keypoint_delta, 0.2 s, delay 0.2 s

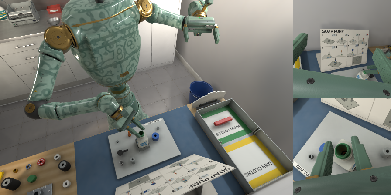R -53 655 339, 68 66 -34, -45 1 -89, 31. L 212 336 581, -9 15 -98, -100 -4 9, 110. Base. Camera 1670, -3 77 64, 100 3 0

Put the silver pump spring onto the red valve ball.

R458508471492499468470500471 L500500500 B500500500
